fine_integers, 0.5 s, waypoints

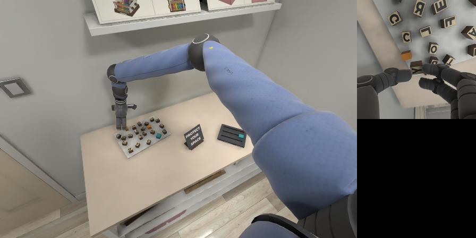R 898 80 85, 1 19 -98, -99 12 2, 16, tips 0 -21 158, 15 20 160, -15 16 159. Camera 137 -29 817, 67 -23 -70, -32 -95 0
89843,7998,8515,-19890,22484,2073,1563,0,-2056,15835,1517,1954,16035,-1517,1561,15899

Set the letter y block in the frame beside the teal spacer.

83254,-9609,11210,-17108,24517,1502,84,0,-1728,15671,1517,1552,15853,-1517,1591,15915
